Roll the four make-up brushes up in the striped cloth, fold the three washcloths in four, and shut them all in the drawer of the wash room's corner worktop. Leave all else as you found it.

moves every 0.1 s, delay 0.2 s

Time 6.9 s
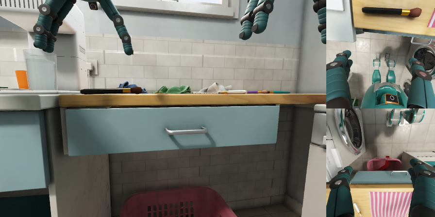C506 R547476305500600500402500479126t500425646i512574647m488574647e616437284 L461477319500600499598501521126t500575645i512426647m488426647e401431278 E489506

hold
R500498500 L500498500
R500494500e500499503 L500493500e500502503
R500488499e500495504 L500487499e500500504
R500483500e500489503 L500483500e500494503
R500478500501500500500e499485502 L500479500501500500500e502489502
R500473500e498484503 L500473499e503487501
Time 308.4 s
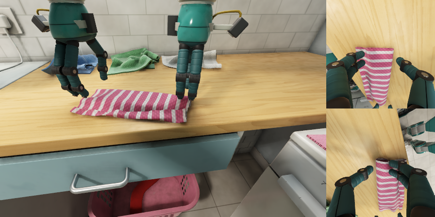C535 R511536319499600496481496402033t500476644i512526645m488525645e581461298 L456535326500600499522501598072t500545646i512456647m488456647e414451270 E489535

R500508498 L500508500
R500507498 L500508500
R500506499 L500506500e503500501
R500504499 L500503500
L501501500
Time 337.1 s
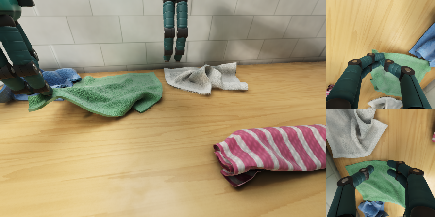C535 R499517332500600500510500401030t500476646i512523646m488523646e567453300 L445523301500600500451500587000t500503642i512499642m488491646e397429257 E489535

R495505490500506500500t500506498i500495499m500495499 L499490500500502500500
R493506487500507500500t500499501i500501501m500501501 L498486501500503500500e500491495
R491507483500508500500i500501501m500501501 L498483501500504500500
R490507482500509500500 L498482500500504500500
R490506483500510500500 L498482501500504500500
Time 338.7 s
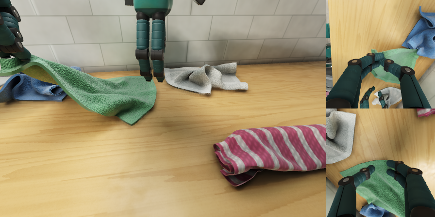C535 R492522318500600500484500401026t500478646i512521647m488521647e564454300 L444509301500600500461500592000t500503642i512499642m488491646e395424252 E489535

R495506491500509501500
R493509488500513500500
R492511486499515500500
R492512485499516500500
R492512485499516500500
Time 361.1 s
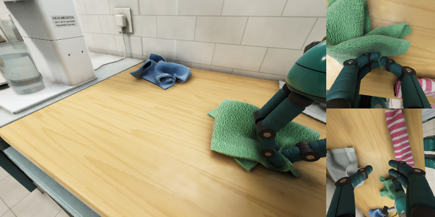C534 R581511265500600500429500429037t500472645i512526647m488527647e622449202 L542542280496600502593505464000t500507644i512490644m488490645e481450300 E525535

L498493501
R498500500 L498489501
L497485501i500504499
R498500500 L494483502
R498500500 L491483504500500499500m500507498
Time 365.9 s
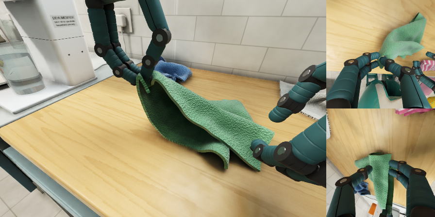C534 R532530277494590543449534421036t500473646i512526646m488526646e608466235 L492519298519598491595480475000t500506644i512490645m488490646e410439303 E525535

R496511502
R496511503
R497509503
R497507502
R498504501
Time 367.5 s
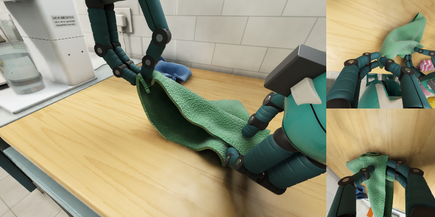C534 R528539280494590544449535421026t500479646i512521646m488521646e604472238 L492519298519598491595480475000t500506644i512490645m488490646e410439303 E525535

R501499504t500505500i500496500m500496500
R500498503t500505500i500496500m500496500
R500498502t500505500i500496500m500495500
R500499500t500505500i500495500m500495500
R499499499t500506500i500495500m500495500
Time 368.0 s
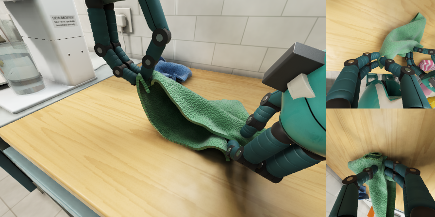C534 R529539282494590544449535421013t500486646i512516646m488516646e604472238 L492519298519598491595480475000t500506644i512490645m488490646e410439303 E525535

Rt500506500i500495500m500495500
Rt500506500i500495500m500495500
R500500499t500506500i500495500m500494500
Rt500506499i500495500m500494499
Rt500503499i500494500m500492499
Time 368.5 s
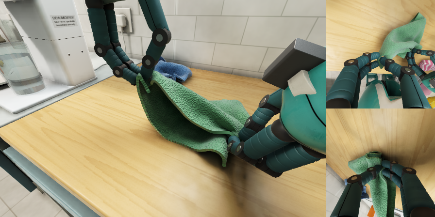C534 R529538282494589544449535421001t500493646i512510647m488511647e604472238 L492519298519598491595480475000t500506644i512490645m488490646e410439303 E525535

Rt500503498i500493499m500492499
Ri500492498m500491498
Rt500509496i500495497m500494497
Rt500513494i500492496m500492495
Rt500517492i500490495m500490494
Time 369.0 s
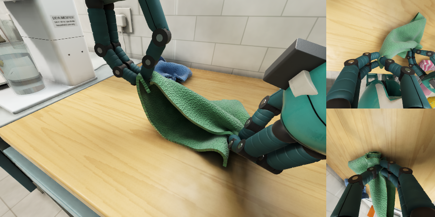C534 R529538282494589544449535421000t500492647i512506648m488506649e604472238 L492519298519598491595480475000t500506644i512490645m488490646e410439303 E525535

hold
Rm500493497
hold
Rt500510495
R500499500
R500497501
R500495501
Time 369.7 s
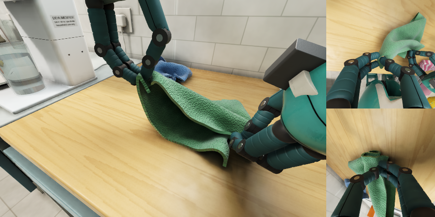C534 R529538282494589544449535421000t500499645i512503646m488504646e604472238 L492519298519598491595480475000t500506644i512490645m488490646e410439303 E525535

R501493502
R501491502
R502489503498499500500
R503488504496498500500
R503488506495497499500
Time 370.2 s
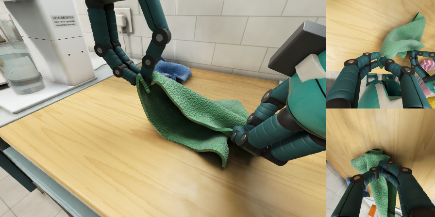C534 R529535282494589544449535422000t500499645i512503646m488504646e604469238 L492519298519598491595480475000t500506644i512490645m488490646e410439303 E525535

R504488508495497499500
R504488508494496499500t500496501i500501500m500501501
R504488507493496499500
R504489507493496499500i500499500
R503491506494497499500t500501499i500498499m500498499
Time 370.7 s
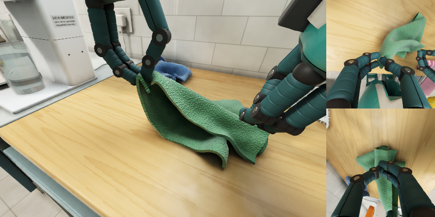C534 R531529286493593535454529416000t500498645i512504647m488504646e604462238 L492519298519598491595480475000t500506644i512490645m488490646e410439303 E525535

R502494504496498499500t500500499i500499500m500499500
R501496502
R501498501499500500500
Rt500501500i500499500m500499500
R500500500500500500500i500499499
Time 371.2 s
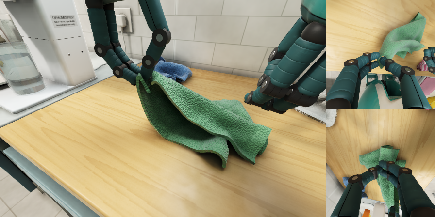C534 R532525288493596527459522411000t500496645i512504647m488503646e603458239 L492519298519598491595480475000t500506644i512490645m488490646e410439303 E525535

R500500500
Rm500501500
hold
Rm500500499
hold
hold
Rm500499500
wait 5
Rm500500499
Rm500500499
Rm500499500
Rm500499500
R500500500499500500500t500494500i500505500m500506501
R500500500498500500500t500481501i500518501m500518501
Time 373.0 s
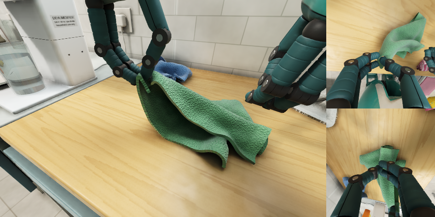C534 R533524288493596526459521411000t500496645i512504646m488504646e603458239 L492519298519598491595480475000t500506644i512490645m488490646e410439303 E525535

R501501499495501499500t500472501i500526501m500524501
R501502498491501498500t500476500i500524500m500523500
R501503499488502498500t500487499
R501504499486502498500
R502505498488502498500
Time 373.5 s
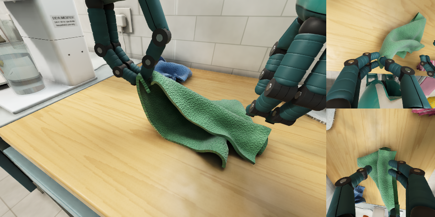C534 R533525288495598518458515410037t500472646i512526647m488525647e601458241 L492519298519598491595480475000t500506644i512490645m488490646e410439303 E525535

R501507498491501498500t500499500
R501510499494501498500
R500512499
R500513499499500500500
R500513500
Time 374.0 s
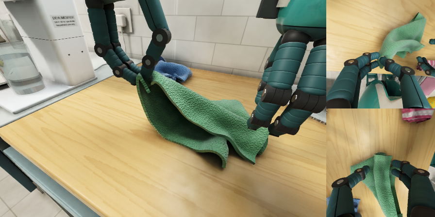C534 R534529286499600499455499411049t500467645i512533647m488532647e596460245 L492519298519598491595480475000t500506644i512490645m488490646e410439303 E525535

R500513501
R500513500e499504501
R500511500
R500509500
R500507500
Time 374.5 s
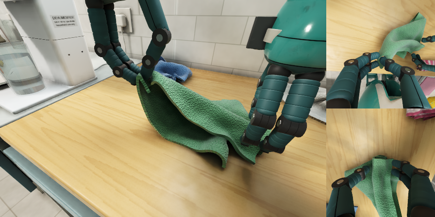C534 R534536286499600498456498410049t500467645i512533647m488532647e596464246 L492519298519598491595480475000t500506644i512490645m488490646e410439303 E525535

hold
R500501500
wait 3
R501499501t500505500i500495500m500495500
R501499502
R501498502i500495500m500495500
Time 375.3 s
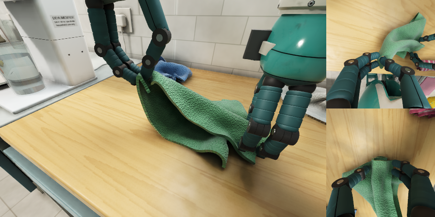C534 R534539286499600498456498410049t500466645i512533647m488532647e595465246 L492519298519598491595480475000t500506644i512490645m488490646e410439303 E525535

R501498502t500505500i500495500m500495500
R501499503t500505500i500495500m500495500
R501499503i500495500m500495500
R501499503t500505500i500495500m500495500
R501499502t500504500i500495500m500495500
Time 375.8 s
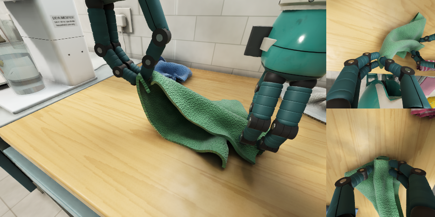C534 R534538288499600498455498410035t500474645i512526647m488525647e595465246 L492519298519598491595480475000t500506644i512490645m488490646e410439303 E525535

R501500502t500504500i500495500m500495500
R502500503t500504500i500495500m500495500
Rt500504500i500495500m500495500
R501500502t500504500i500495500m500495500
R501500503t500504500i500495500m500495500
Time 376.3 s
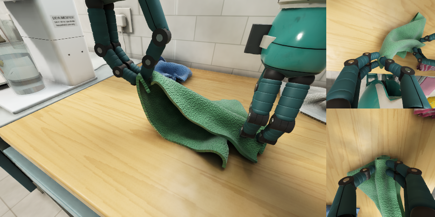C534 R535537289499600498456498410021t500480645i512519647m488518647e595465247 L492519298519598491595480475000t500506644i512490645m488490646e410439303 E525535

R501500503t500504500i500495500m500495500
R501500502t500504500i500495500m500495500
R501500502t500505500i500495500m500494500
Rt500505500i500495500m500494499
Rt500505500i500494500m500492499
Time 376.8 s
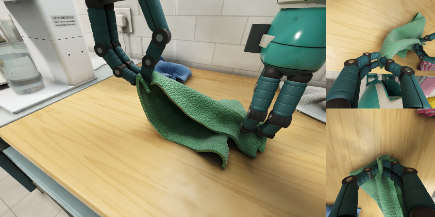C534 R536537290499600498456498410009t500485645i512512647m488512647e595465247 L492519298519598491595480475000t500506644i512490645m488490646e410439303 E525535

Rt500506500i500494500m500492499
Rt500506500i500493499m500492499
Rt500503499m500493498
Rt500509496i500491496m500491496
Rt500514493i500488494m500487494
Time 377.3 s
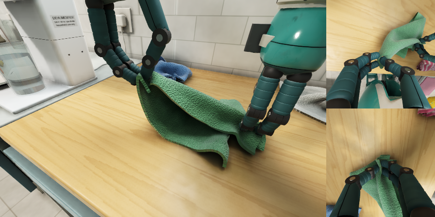C534 R536537291499600498456498410002t500489647i512508649m488509649e595465247 L492519298519598491595480475000t500506644i512490645m488490646e410439303 E525535

Rt500518492i500485493m500484493
Ri500486494
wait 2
R501498500 L500499502500502500500
R501496500 L501497504501504501500
R502491499 L503495506502508501500
R502487498 L504493508503512502500
R502484498 L504491510503515503500
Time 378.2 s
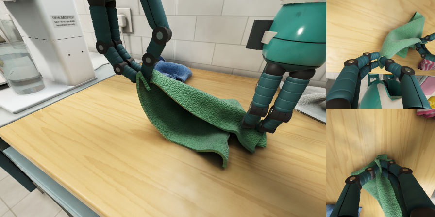C534 R536536291499600498456498410001t500489647i512506648m488507648e595464247 L492519299517598491594481471000t500506644i512490645m488490646e410439304 E525535

R502483499501500500500 L504489510503517503500
R502482499 L504488510504517503500
R501482498 L503488510504517503500
R501481499 L502487509504517504500
R500481499500501499500e499486498 L502487507504517504500e509492499
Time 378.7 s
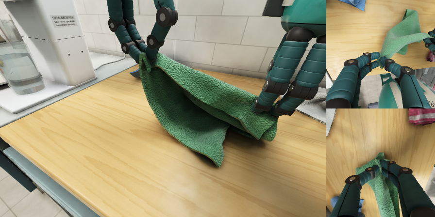C534 R537527290499600499456499410000t500489647i512506648m488507648e597460245 L494513305510599493581488443000t500506644i512490645m488491646e415438305 E525535

R500481499e499485498 L501487506503517503500e508492499
R500481499 L500486505503517503500
R499481499500500500500 L498487504504517503500
R499479499 L498485503504517503500
R499479499 L497483502502517502500
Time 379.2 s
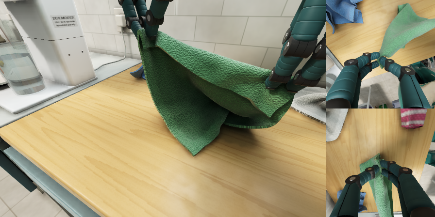C534 R537517289500600499455499411000t500489647i512506648m488507648e597453244 L494506308502600498559497419000t500505644i512490645m488491646e419434305 E525535

R498477499 L496482501500517501500
R496475500 L494480501500517500500
R495475500 L494479501500517500500
R494474500 L493478500500517500500
R494475499e494484499 L493478499500517500500
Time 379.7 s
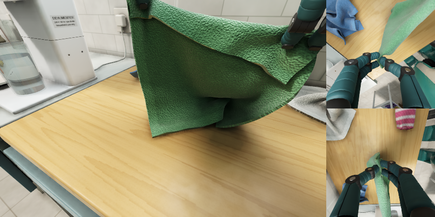C534 R536505289500600500455500411000t500489647i512506648m488507648e596447243 L492497309500600500533500406000t500505644i512490645m488491646e418432303 E525535

R493476499 L492479500500517500500
R493479499 L492482499500517500500e493493494
R493484499 L492485499500517500500
R493487498 L492488498500516501500
R492491496 L492492496500511501500
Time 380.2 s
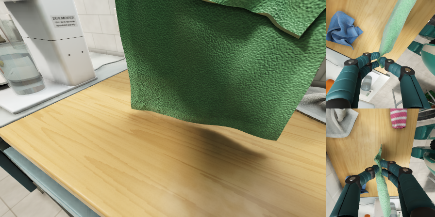C534 R533491288500600500455500411000t500489647i512506648m488507648e592440243 L488485309500600500498500400000t500505644i512490645m488491646e414429301 E525535

R492495493 L492496493500506500500
R490497489 L491497489
R489498486 L490497486
R489498485 L489498485
R490499486 L490499486
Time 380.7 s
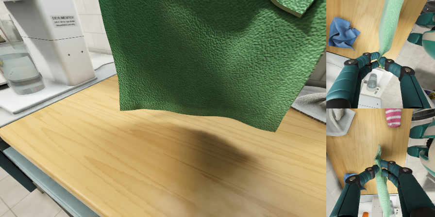C534 R528488285500600500455500411000t500489647i512506648m488507648e590437244 L483481306500600500483500401000t500505644i512490645m488491646e409428298 E525535

R492499490 L493500490
R495500494500499501500 L496500493
L498500497
R500500500500500500500
hold
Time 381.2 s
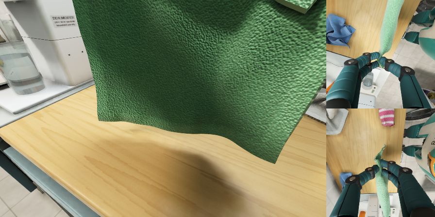C534 R524487279500600500455500411000t500489647i512506648m488507648e590436244 L479481299500600500483500401000t500505644i512490645m488491646e405428296 E525535

R500500500
hold
hold
hold
hold
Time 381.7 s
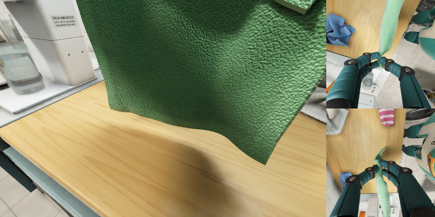C534 R524487279500600500455500411000t500489647i512506648m488507648e590436244 L479481299500600500483500401000t500505644i512490645m488491646e404428296 E525535

hold
hold
hold
hold
hold
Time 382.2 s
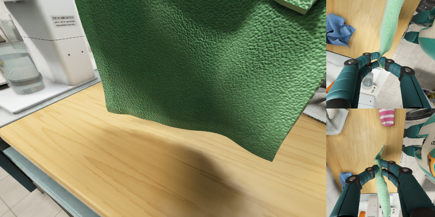C534 R524487279500600500455500411000t500489647i512506648m488507648e590436244 L479481299500600500483500401000t500505644i512490645m488491646e404428296 E525535

hold
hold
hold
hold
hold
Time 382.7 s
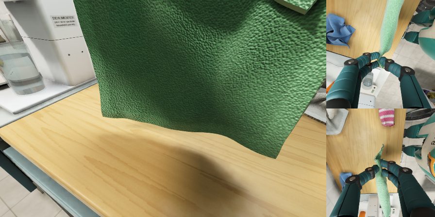C534 R524487279500600500455500411000t500489647i512506648m488507648e590436244 L479481299500600500483500401000t500505644i512490645m488491646e404428296 E525535

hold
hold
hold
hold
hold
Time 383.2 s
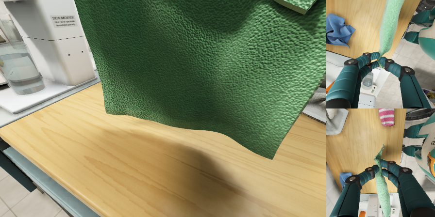C534 R524487279500600500455500411000t500489647i512506648m488507648e590436244 L479481299500600500483500401000t500505644i512490645m488491646e404428296 E525535

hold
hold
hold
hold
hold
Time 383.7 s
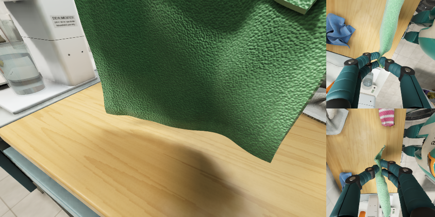C534 R524487279500600500455500411000t500489647i512506648m488507648e590436244 L479481299500600500483500401000t500505644i512490645m488491646e404428296 E525535

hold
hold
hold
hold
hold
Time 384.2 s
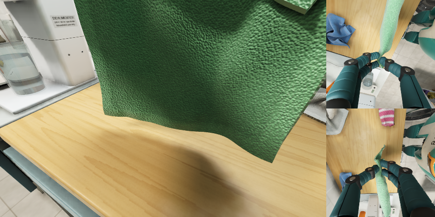C534 R524487279500600500455500411000t500489647i512506648m488507648e590436244 L479481299500600500483500401000t500505644i512490645m488491646e404428296 E525535

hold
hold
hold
B494500500
B480500500
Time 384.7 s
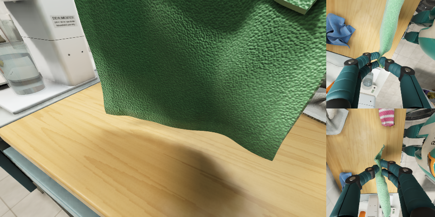C534 R524487279500600500455500411000t500489647i512506648m488507648e590436244 L479481299500600500483500401000t500505644i512490645m488491646e404428296 E525535

B464500500
B454500500
B450500499
B456500499
B468500500
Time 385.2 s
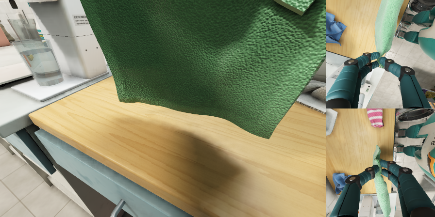C535 R522487277500600500455500411000t500489647i512506648m488507648e589436245 L477480298500600500483500401000t500505644i512490645m488491646e404428298 E525535

B485500500
R502501504
hold
hold
hold
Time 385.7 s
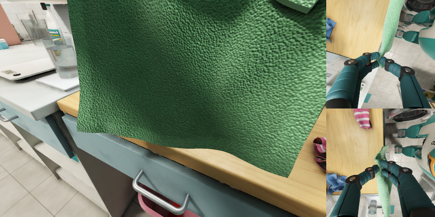C535 R523486282500600500455500411000t500489647i512506648m488507648e589435246 L478480302500600500483500401000t500505644i512490645m488491646e403427299 E525535

hold
hold
hold
hold
hold
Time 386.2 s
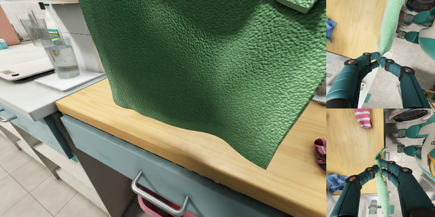C535 R524487280500600500455500411000t500489647i512506648m488507648e590436244 L479480300500600500483500401000t500505644i512490645m488491646e405428297 E525535

hold
hold
hold
hold
R500501501 L500501501
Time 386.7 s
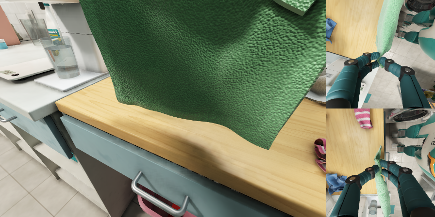C535 R524487280500600500455500411000t500489647i512506648m488507648e590436244 L479480300500600500483500401000t500505644i512490645m488491646e405428297 E525535

R501503502 L501502502
R502507504 L502505504
R503510506 L503508507
R504513508 L505512510
R505515510 L506514512
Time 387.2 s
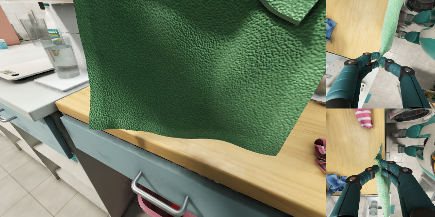C535 R524489281500600500455500411000t500489647i512506648m488507648e590437245 L480482302500600500483500401000t500505644i512490645m488491646e405428298 E525535

R505517511 L506514513
R506517512 L506514513
R506516513 L506514513
R506515513 L506514514
R506514513 L506514514
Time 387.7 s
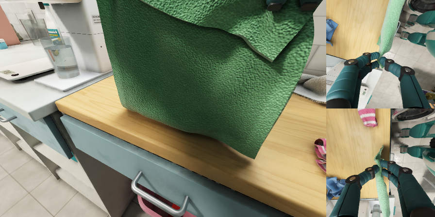C535 R527497287500600500455500411000t500489647i512506648m488507648e591442246 L483490308500600500483500401000t500505644i512490645m488491646e408432301 E525535

R507514514 L507514514
R507514514 L507513514
R507514515 L506513514
R507514514e498505503 L506513514e508503504
R507514514 L507514514
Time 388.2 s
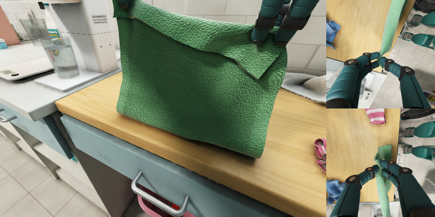C535 R531505294500600500455500411000t500489647i512506648m488507648e590448248 L486497316500600500483500401000t500505644i512490645m488491646e412436304 E525535

R507513515 L507513514
R507514515 L507514514
R507513514 L506513514
R507513514 L506513514
R507514515 L506513514
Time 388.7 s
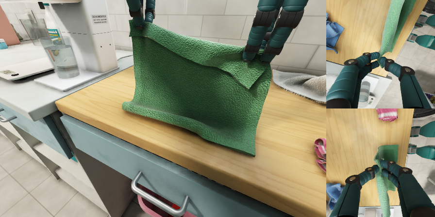C535 R534513303500600500455500411000t500489647i512506648m488507648e589452250 L490505324500600500483500401000t500505644i512490645m488491646e417439307 E525535

R507514515 L507513514
R507513514 L507513514
R507512514 L506513514
R506511512 L505510512
R505509509 L504508509
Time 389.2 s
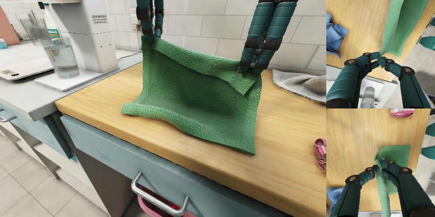C535 R538520310500600500455500411000t500489647i512506648m488507648e587457253 L493511331500600499483499401000t500505644i512490645m488491646e422443310 E525535

R503506506 L503505505
R501503503 L502503503
hold
L500500500
hold
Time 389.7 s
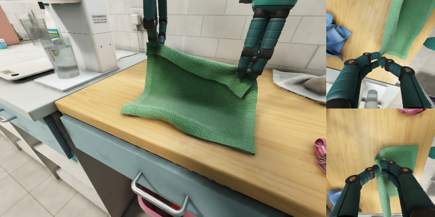C535 R540524314500600500455500411000t500489647i512506648m488507648e585460254 L495515335500600500483500401000t500505644i512490645m488491646e425446311 E525535

hold
hold
hold
R500499501
R501499501
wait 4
L500500501
R501500501 L501500502
R502501503 L503501505
